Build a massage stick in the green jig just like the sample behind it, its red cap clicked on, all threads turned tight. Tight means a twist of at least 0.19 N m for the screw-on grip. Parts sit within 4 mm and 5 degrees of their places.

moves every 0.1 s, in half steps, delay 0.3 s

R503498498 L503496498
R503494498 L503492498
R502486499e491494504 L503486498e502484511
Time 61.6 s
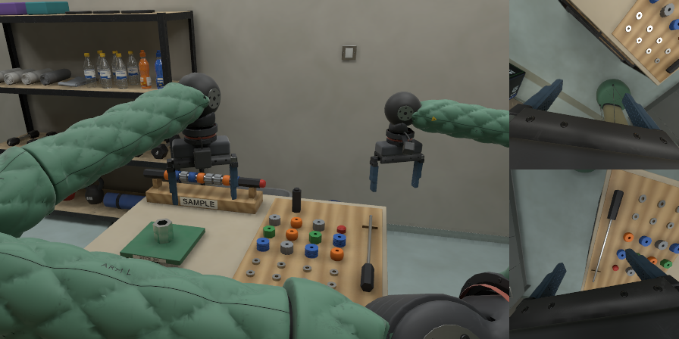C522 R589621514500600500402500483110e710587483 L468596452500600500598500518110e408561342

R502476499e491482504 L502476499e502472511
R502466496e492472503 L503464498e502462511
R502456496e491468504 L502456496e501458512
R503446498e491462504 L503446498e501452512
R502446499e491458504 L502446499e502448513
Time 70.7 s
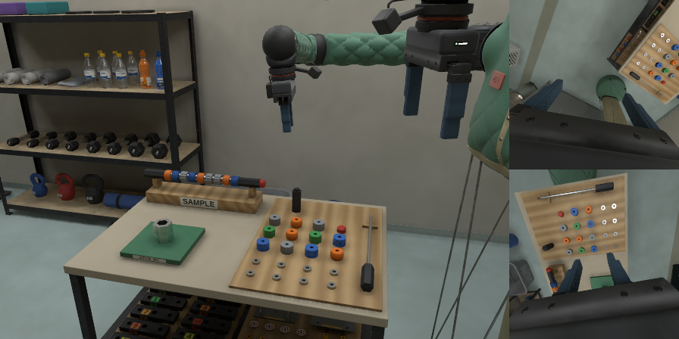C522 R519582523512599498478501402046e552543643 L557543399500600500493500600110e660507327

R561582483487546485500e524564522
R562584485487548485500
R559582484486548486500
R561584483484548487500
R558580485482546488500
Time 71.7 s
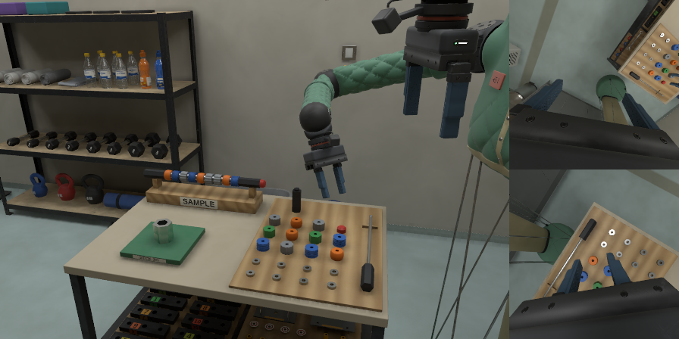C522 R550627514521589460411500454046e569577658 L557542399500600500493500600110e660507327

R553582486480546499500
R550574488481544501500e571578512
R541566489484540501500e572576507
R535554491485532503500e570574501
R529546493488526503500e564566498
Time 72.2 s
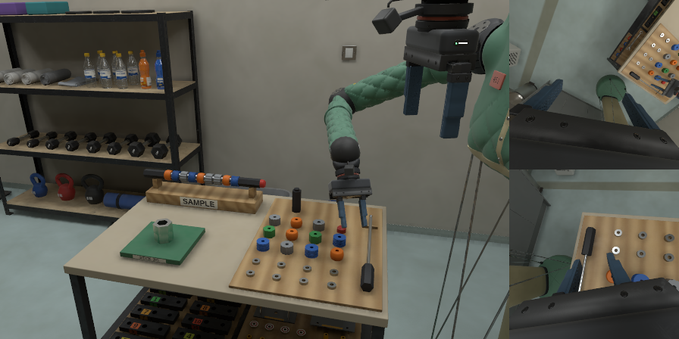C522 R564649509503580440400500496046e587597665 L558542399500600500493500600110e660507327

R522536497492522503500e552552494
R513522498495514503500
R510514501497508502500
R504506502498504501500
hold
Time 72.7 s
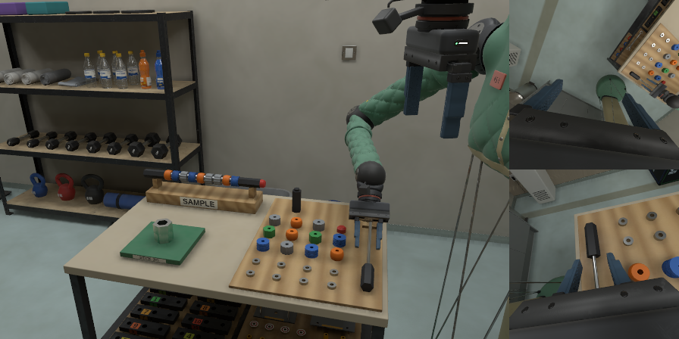C522 R572663506484572432403500524046e604614667 L558542399500600500493500600110e660507327

R501498502
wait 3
R504496502
hold
R502496503
hold
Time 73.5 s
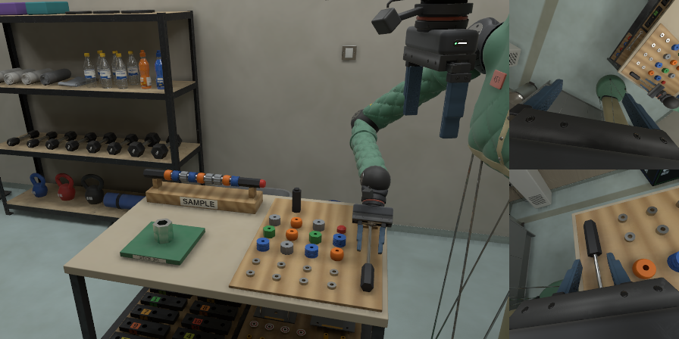C522 R574666506480571432404500528046e608617667 L557542399500600500493500600110e660507327

hold
hold
R501510502
R501524502
R503536501
R502540499
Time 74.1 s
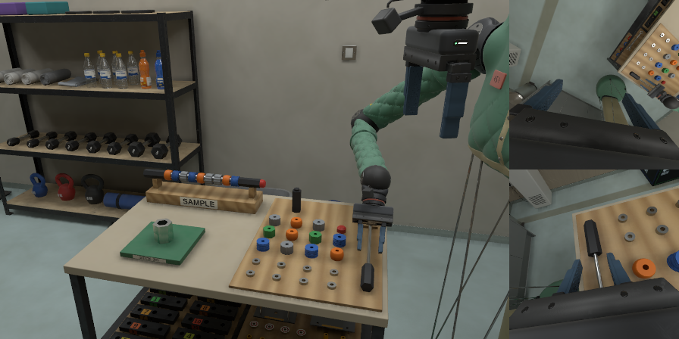C522 R574666506480571432404500528046e608617667 L557542399500600500493500600110e660507327

R501534502
R499520503500500500460
R501508502500500500460
R501502502500500500460
R501498502500500500464
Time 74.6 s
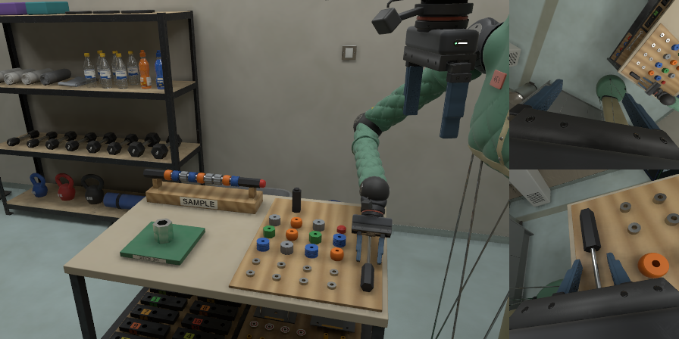C522 R574675506481571432404500527046e611620665 L557542399500600500493500600110e660507327

hold
hold
R501494502
R502486503501498502500e482490498
R504470502503496501500
R502444503508492497500
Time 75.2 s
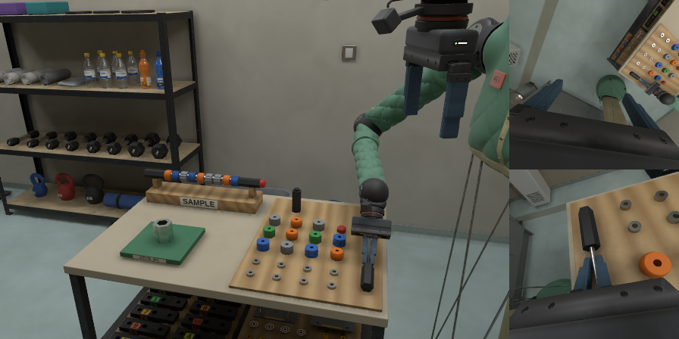C522 R573676506481571432404500527009e611620665 L557542399500600500493500600110e660507327

R502422506512488497500
R493406507518482498500e418434493
R482400512522476497500e408424485
R462402518529468497500e404424475
R446416527534464497500
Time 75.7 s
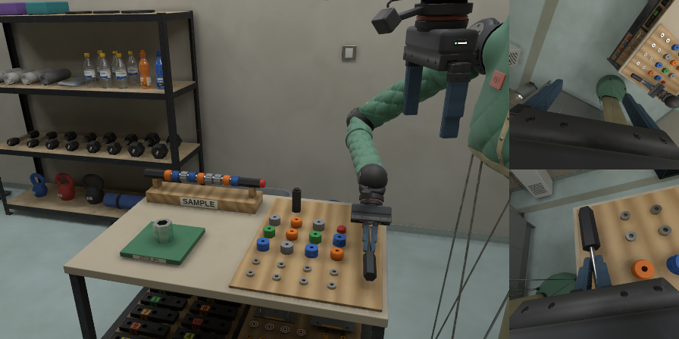C522 R573664507486576437402500521009e603615666 L557542399500600500493500600110e660507327

R427434532536462500500
R417452534538462503500
R410464539538462506500
R408466538537462509500
R404468540537462512500
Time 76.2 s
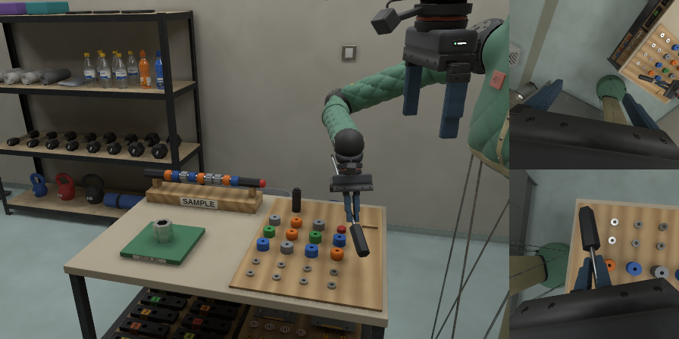C522 R560644513503592460400499490009e580594660 L557543399500600500493500600110e660507327

R403468539536462514500
R399468539534462518500
R394470540532462519500
R391472539531466520500e461442464
R392472536529468522500e465444466
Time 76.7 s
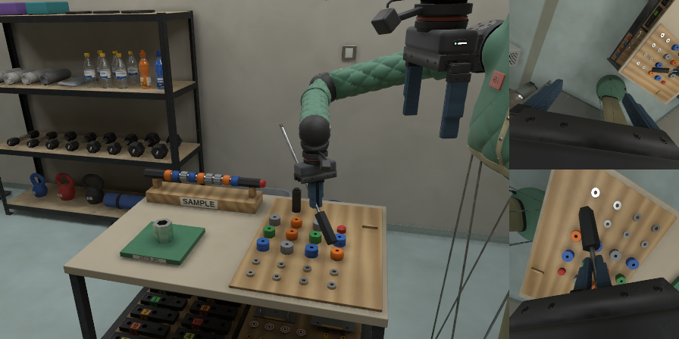C522 R534636523503600495410500456009e563577650 L557542399500600500493500600110e660507327

R390474538524468522500e473450475
R390476538522468522500
R389478536520470523500
R389480536517472522500
R386480535516474523500
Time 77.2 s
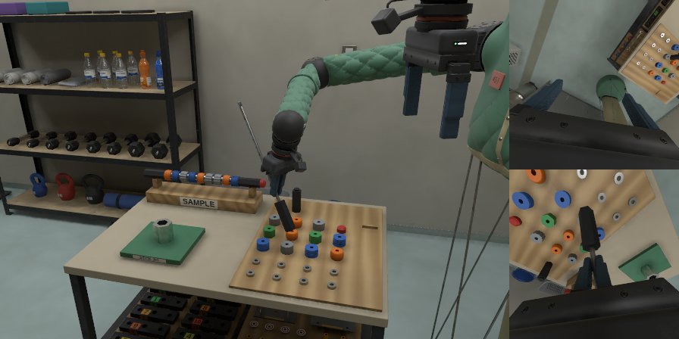C522 R506631532483597518428500431009e554562642 L557543399500600500493500600110e660507327

R391482532515476522500
R390484533513478520500
R390488533511478519500
R390488533508480519500
R393490531507480517500
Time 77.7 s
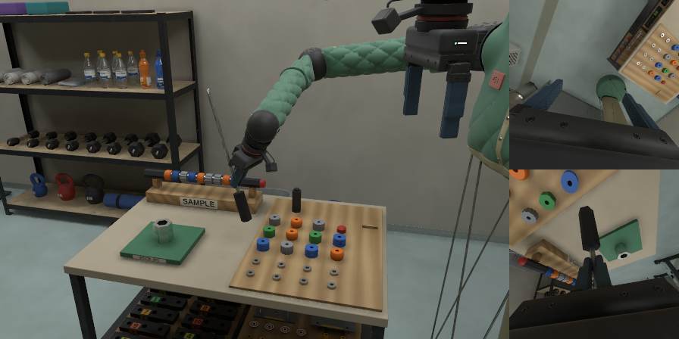C522 R477627541460588526446500416009e551553640 L557542399500600500493500600110e660507327

R393490531507482517500
R394492533507482517500
R402492530506484516500
R411494529504486514500
R428492522503488512500
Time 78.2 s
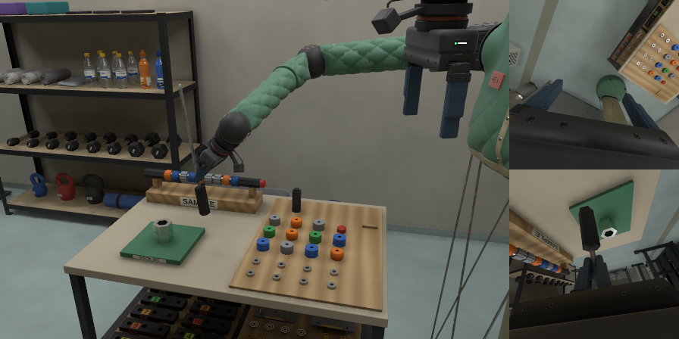C522 R448625549443579524461500408009e550550638 L557542399500600500493500600110e660507327

R443492516502490511500
R465494512502494506500
R480496509501496504500
R490494507
hold
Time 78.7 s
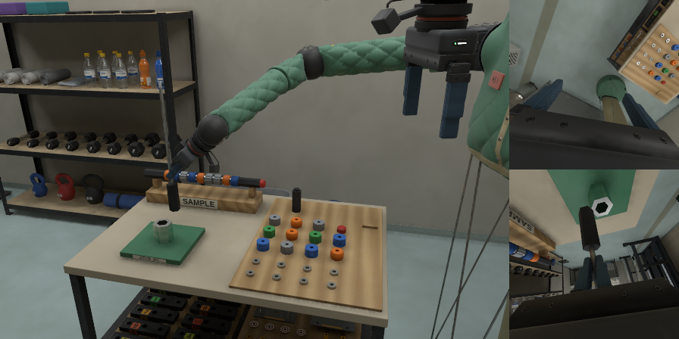C522 R427625554433572520472500404009e548551634 L557542399500600500493500600110e660507327

R502496503
hold
R503498501
R497500492501500502500
R492504484
